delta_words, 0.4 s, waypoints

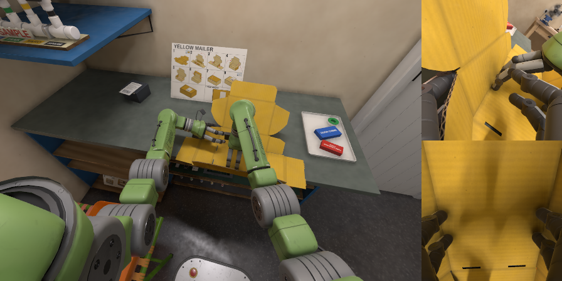R 106 646 450, -1 100 -3, -24 -4 -97, 114, tips 18 -65 146, 18 65 146, -18 65 146, -18 -64 147. L 55 610 544, 94 34 -5, 12 -48 -87, 57, tips 18 33 147, 18 -41 148, -18 -37 147, -18 32 146. Base. Head 14 50. Camera 1464, 0 77 64, 100 0 0

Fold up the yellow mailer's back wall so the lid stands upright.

R down 8 near 2 tipnear 2 close 1t500500500i500499500m500500500r500498500 L left 6 down 6 near 13 tipaway 22 cw 10 tipright 2 close 15t500500500i500511498m500506499r500501500 B500500500 E499500
